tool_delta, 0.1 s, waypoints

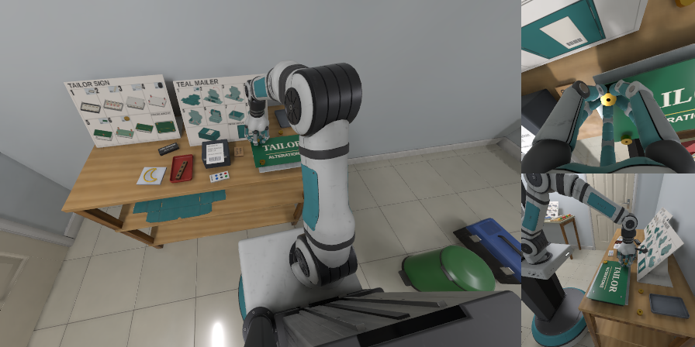R -15 598 613, 0 100 1, 46 1 -89, 21, tips 0 -17 147, 16 -6 147, 12 16 146, -12 15 146, -18 -6 146. Base. Head -11 55. Camera 1468, 0 82 57, 100 0 0

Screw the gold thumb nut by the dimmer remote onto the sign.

R499502501499500496499t500499500i501500500m500501500r500500501l499500500 B501500500 E502500
